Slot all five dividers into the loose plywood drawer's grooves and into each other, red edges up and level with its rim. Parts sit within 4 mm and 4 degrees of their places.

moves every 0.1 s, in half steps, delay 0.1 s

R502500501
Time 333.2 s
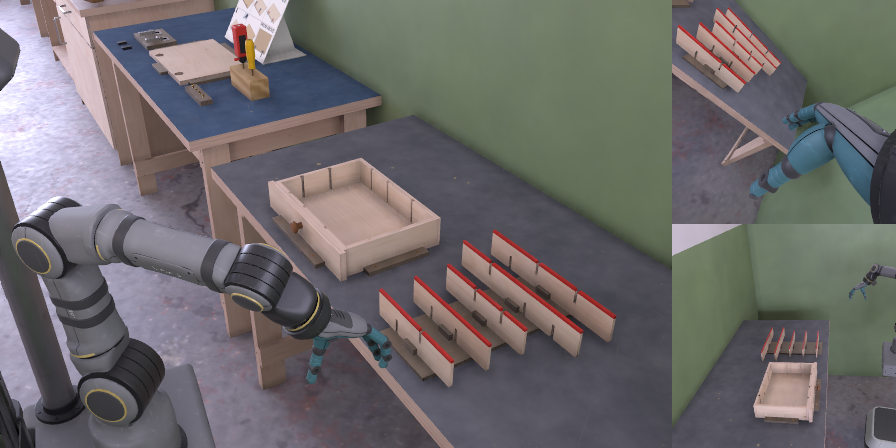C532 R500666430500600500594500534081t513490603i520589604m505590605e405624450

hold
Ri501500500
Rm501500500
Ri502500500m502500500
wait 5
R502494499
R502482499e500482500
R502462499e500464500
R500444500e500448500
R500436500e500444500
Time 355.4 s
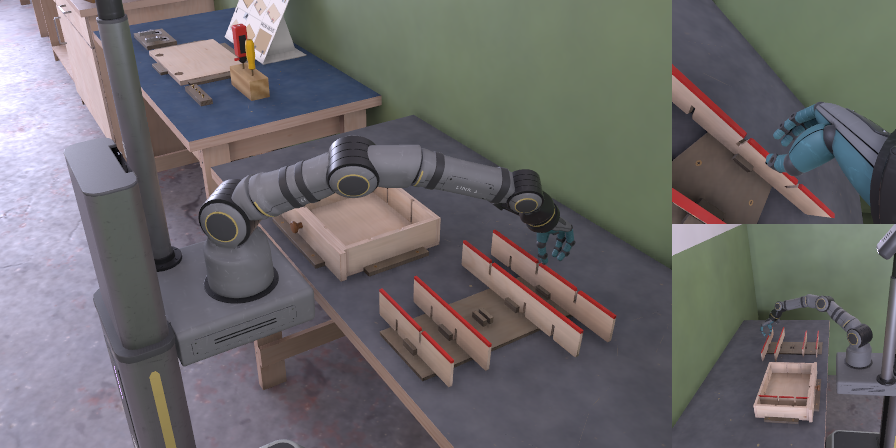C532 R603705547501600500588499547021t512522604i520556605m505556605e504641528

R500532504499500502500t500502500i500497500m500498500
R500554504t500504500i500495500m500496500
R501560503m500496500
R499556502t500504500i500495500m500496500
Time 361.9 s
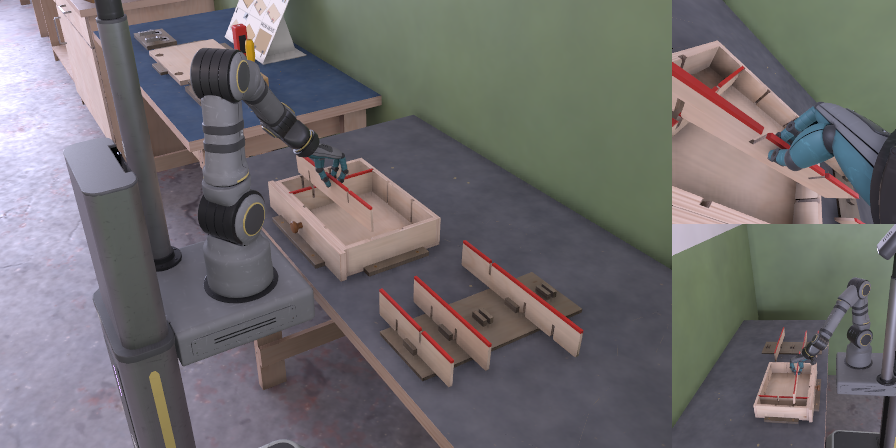C532 R493697619508600500595493532002t513529605i520541605m505545605e448605548

hold
hold
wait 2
R503504499498504504500t505512496i497493497
R504510502496506509500
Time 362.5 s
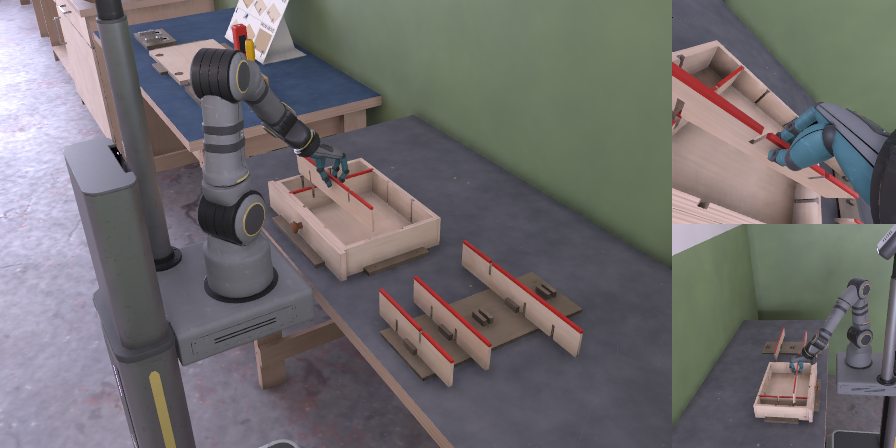C532 R493697619508600500595493532002t513529605i520541605m505545605e448605548

R504516500496508509500
R504518502497506507500
R503518499i499494497m500498499
R503518499
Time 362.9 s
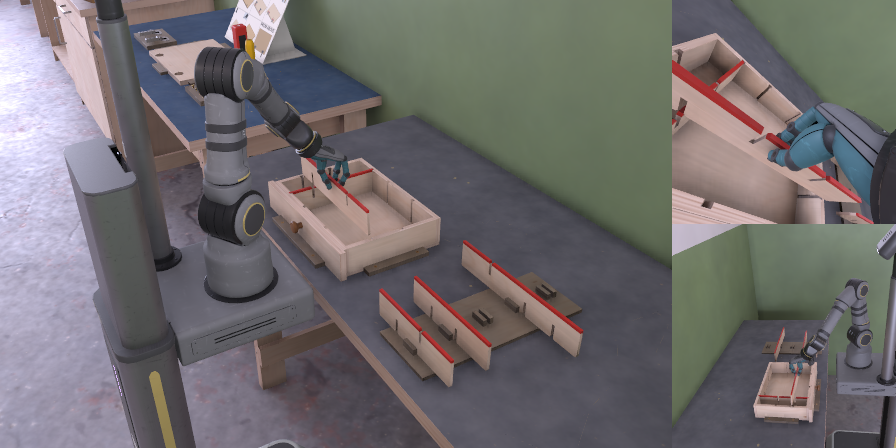C532 R494699619503600498596497528002t513528605i519541605m505544605e450605550

R503516499499500502500
R503514499
R501510498
hold
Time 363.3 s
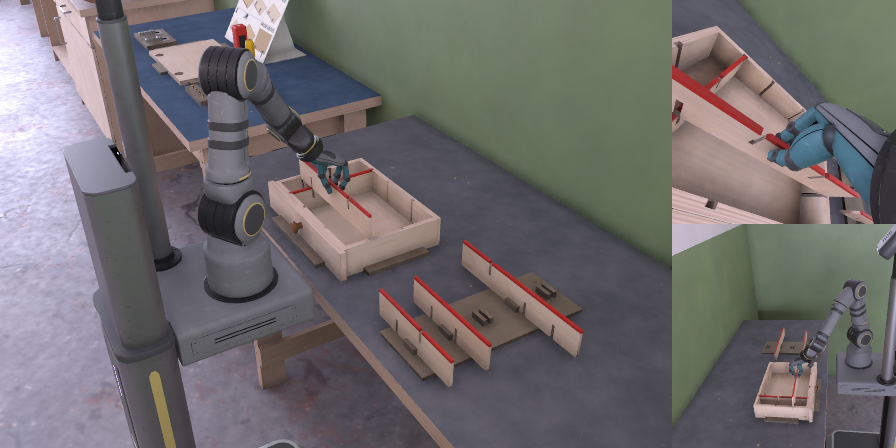C532 R494702619502600497596499528002t513528605i520540605m505545605e451605552

hold
hold
R503508499501500503500
R504518500
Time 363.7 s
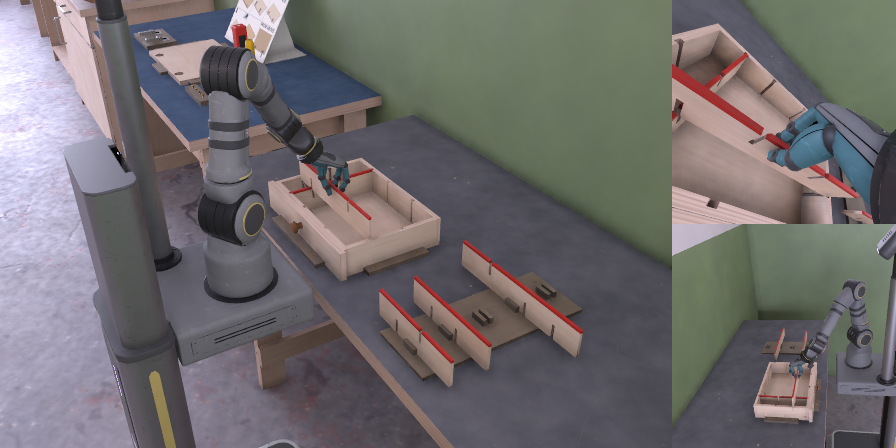C532 R494703619502600497596499528002t513528605i520540605m505545605e452605553

R505530498500500504500
R505534498
R503532497
R503530499
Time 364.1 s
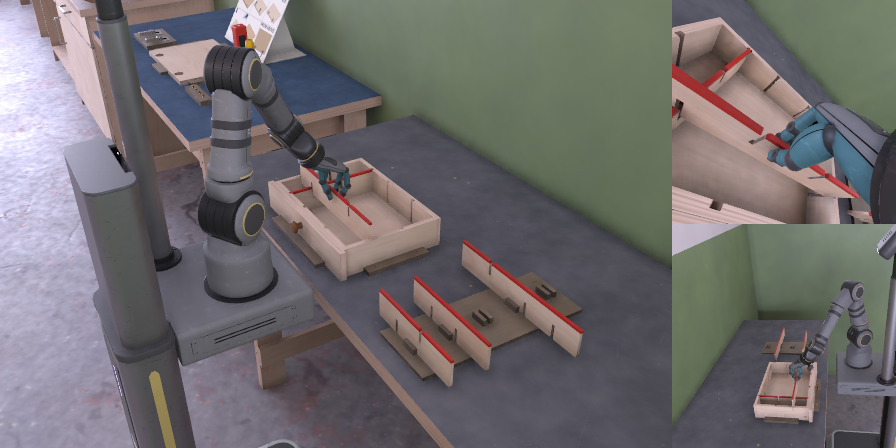C532 R494707619500600498596500528002t513528605i520540605m505545605e453606555

R503532499
R502536501
R502536501
R501532503
